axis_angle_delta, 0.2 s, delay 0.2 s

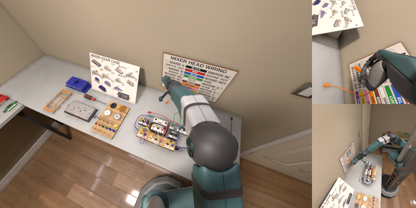R 100 755 218, 23 27 -93, -23 95 22, 0, tips 18 39 107, 19 51 108, 7 46 62. Base. Head 82 58. Camera -50 242 855, 7 52 -85, 99 -14 0

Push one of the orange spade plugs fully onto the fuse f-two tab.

position: 2.0 -8.5 -2.2; rotation: 0.22 -0.82 0.52 17.3; gripper: 0.0; thumb: 0.3 2.2 -1.5; index: 0.5 -2.0 -1.7; middle: 0.0 0.0 0.0
base: 0.0 0.0 0.0
